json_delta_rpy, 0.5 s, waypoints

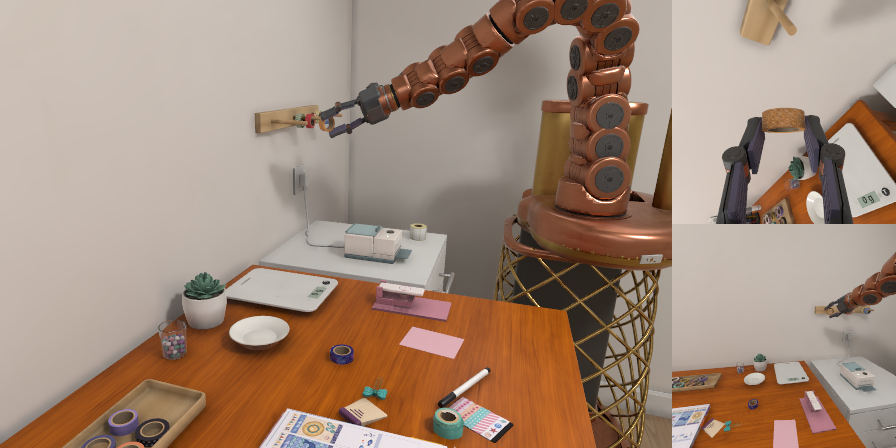R 239 -608 362, 21 -89 -40, -48 27 -84, 37. Camera 1359 -206 474, -90 -31 -29, -33 94 1

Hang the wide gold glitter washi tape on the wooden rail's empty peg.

{"arm": {"position": {"x": -61.6, "y": 4.7, "z": 17.6}, "rotation": {"roll": -5.1, "pitch": 12.0, "yaw": -0.7}, "grip": 0.33}}
